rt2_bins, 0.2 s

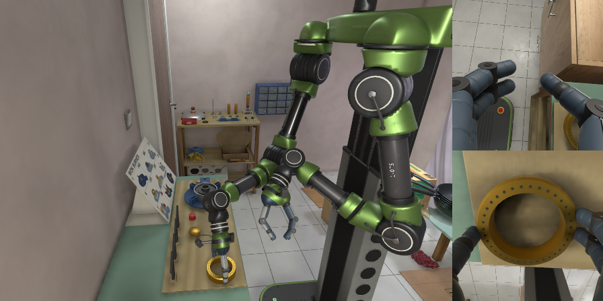R 464 141 36, 0 0 -100, 16 -99 0, 99, tips 0 -59 146, 12 56 147, -12 57 147. L 292 220 230, 0 67 -74, 100 0 0, 26, tips 0 22 145, 12 -21 146, -12 -21 146. Base. Camera 519 831 784, -9 -91 -40, -99 10 0

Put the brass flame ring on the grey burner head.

0 129 124 137 128 128 127 85 128 128 128 128 128 128 128 128 128 128 128 128 128 128 128 202 128 128 128 128 128 128 128 128 128 128 128 128
